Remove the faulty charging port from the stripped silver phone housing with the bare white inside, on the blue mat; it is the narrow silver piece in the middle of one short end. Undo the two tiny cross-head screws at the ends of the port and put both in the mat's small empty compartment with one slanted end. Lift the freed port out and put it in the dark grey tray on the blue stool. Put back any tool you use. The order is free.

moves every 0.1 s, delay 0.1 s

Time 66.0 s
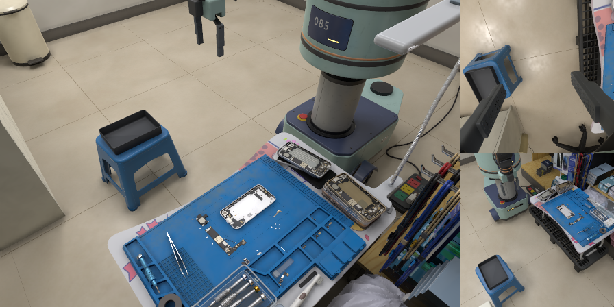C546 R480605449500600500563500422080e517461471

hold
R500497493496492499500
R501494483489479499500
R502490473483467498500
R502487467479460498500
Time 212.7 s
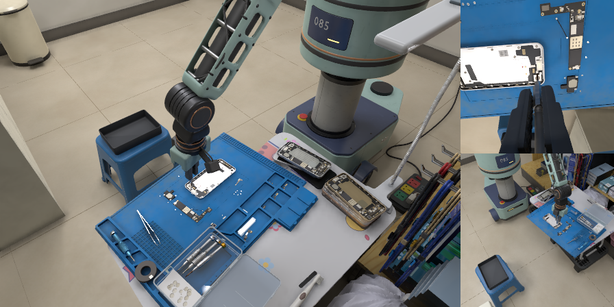C546 R468658379491599504455500411010e527530416

R501502502500453500500e482490513
R501502502500452500500
R501502502500452500500
R500502502500452500500
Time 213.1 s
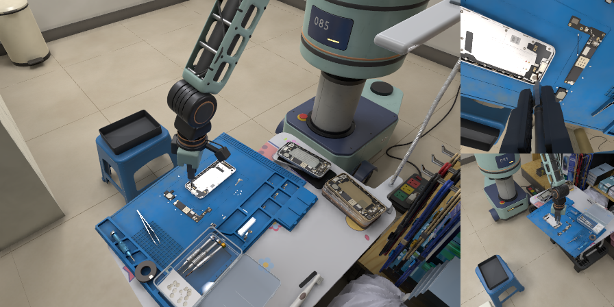C546 R469658379490599500496500400010e522526420

R500502502501452500500
R500502502501452500500
R500502502501452500500
R500502502500453500500
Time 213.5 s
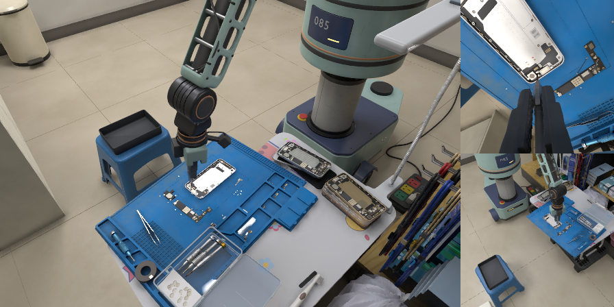C546 R468658380491599495550500413010e517525425

R500502502500453500500
R499502502500453499500
R499502502501452499500
R499502502501452500500
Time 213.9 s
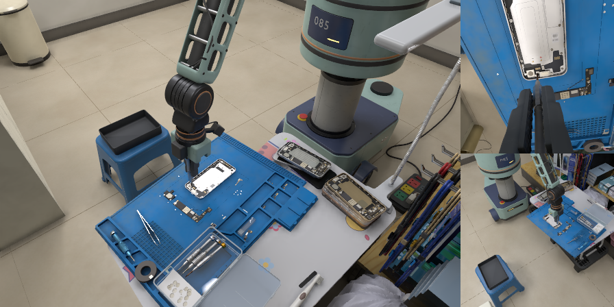C546 R468658380495600492585500447010e511526432

R499502502500452500500
R499502502500452500500
R499502501500452500500
R499502501500452500500
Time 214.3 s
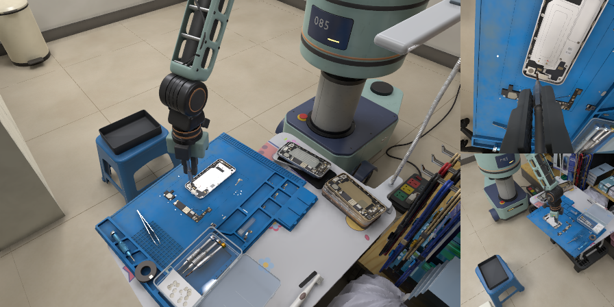C546 R468658380499599490599500488010e506528438

R499502501500452500500
R499502500500453500500
R499502500501453500500
R499502500501453500500
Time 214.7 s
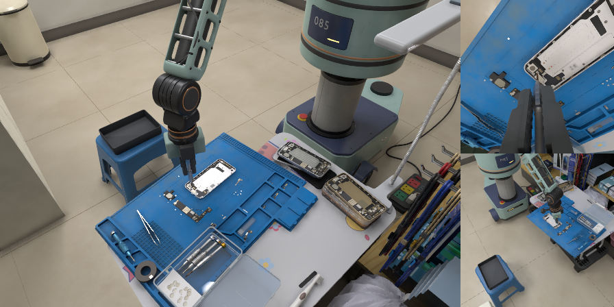C546 R467658380504600491590500543010e504532442

R499502500500452500500
R499502500500452500500
R499502500500452500500
R500502500500452500500
